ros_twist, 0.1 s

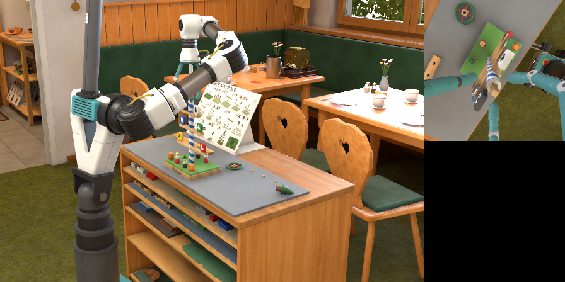R 504 4 1082, -4 -3 -100, -98 17 3, 48, tips 0 -34 200, 26 13 199, -25 13 199. Base. Camera -987 -1546 1628, 68 66 -32, 69 -72 0

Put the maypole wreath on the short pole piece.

twist: {linear: {x: 0.000, y: 0.000, z: 0.000}, angular: {x: 0.00, y: 0.00, z: 0.00}}
gripper: {position: 0.080}
thumb: {thumb_x: 0.000, thumb_y: -0.046, thumb_z: 0.000}
index: {index_x: 0.041, index_y: 0.031, index_z: -0.001}
middle: {middle_x: -0.044, middle_y: 0.031, middle_z: 0.002}
cmd_vel: {linear: {x: 0.000, y: 0.000}, angular: {z: 0.00}}
